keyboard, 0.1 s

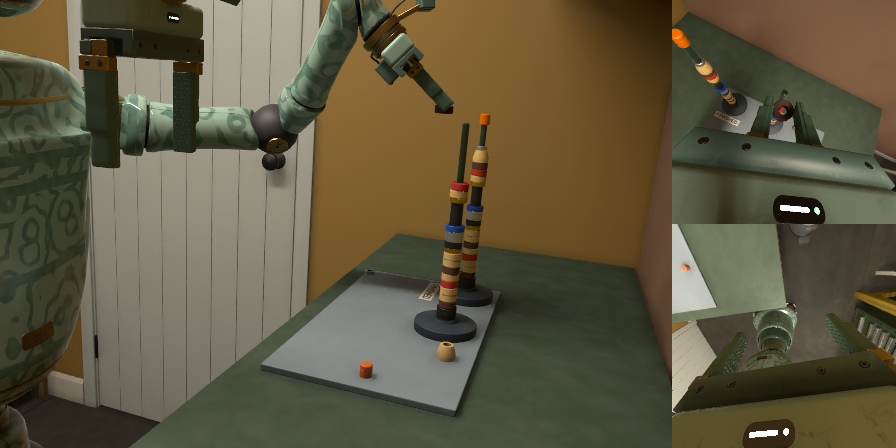R -159 68 534, 0 100 0, -28 0 -96, 110. L 173 30 990, 73 68 -8, -11 0 -99, 28. Base. Camera 428, 1 24 97, 100 -6 0

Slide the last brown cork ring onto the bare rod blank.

L> d9 f1 s1 x12
